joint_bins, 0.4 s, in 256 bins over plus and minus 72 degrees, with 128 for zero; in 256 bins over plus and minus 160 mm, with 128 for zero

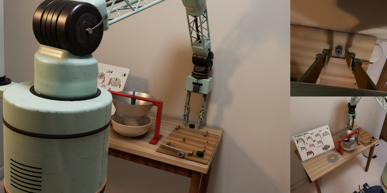R joints 14 67 79 0 34 -14, 919 -219 39, 0 0 -100, 0 -100 0, 54. Torso joints 275. Camera -732 -500 623, 91 31 -28, 35 -93 11

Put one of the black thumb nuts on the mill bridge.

128 130 127 128 127 128 79 128
